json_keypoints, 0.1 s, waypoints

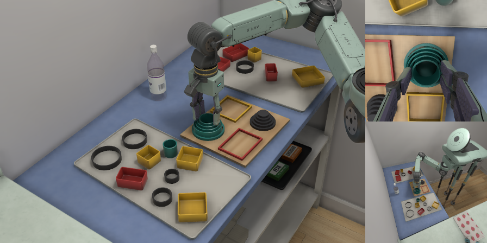R 647 88 69, 0 0 -100, 100 -3 0, 49. Base. Camera 49 944 883, 49 -61 -62, -81 -59 -6
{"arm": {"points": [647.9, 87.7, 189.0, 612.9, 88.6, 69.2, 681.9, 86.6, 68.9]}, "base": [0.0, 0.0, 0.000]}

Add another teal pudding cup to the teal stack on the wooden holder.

{"arm": {"points": [648.0, 87.5, 189.6, 607.7, 88.7, 69.8, 687.0, 87.3, 69.4]}, "base": [0.6, 0.4, 0.001]}
